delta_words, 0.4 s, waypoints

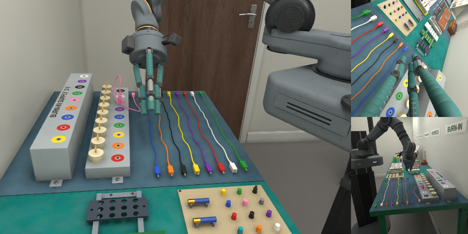R -44 291 634, 11 67 -73, 9 -74 -67, 22. Base. Camera 415, 3 44 90, 100 -6 0

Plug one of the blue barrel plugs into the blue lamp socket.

R right 15 down 78 near 33 tipnear 17 ccw 1 tipright 1 B500500500
